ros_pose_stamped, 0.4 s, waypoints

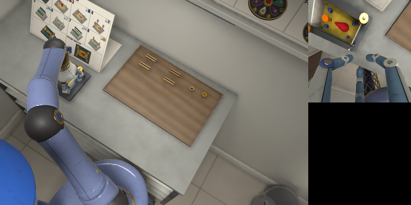R 360 428 993, 0 0 -100, -4 -100 0, 38, tips 0 -27 146, 24 13 146, -23 14 147. Base. Camera 37 -92 2079, 38 16 -91, 53 -84 7
pose: {position: {x: 0.3600, y: 0.4279, z: 0.9928}, orientation: {x: -1.000, y: 0.020, z: -0.002, w: 0.001}}
gripper: {position: 0.0376}
thumb: {thumb_x: 0.0000, thumb_y: -0.0267, thumb_z: 0.1462}
index: {index_x: 0.0236, index_y: 0.0128, index_z: 0.1460}
middle: {middle_x: -0.0231, middle_y: 0.0137, middle_z: 0.1468}
base: {forward: 0.0000, left: 0.0000, turn_left: 0.000}

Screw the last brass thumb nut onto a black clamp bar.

pose: {position: {x: 0.3606, y: 0.4292, z: 0.9925}, orientation: {x: -1.000, y: 0.020, z: -0.002, w: 0.000}}
gripper: {position: 0.0381}
index: {index_x: 0.0239, index_y: 0.0130, index_z: 0.1461}
middle: {middle_x: -0.0233, middle_y: 0.0140, middle_z: 0.1469}
base: {forward: 0.0002, left: -0.0268, turn_left: 0.000}
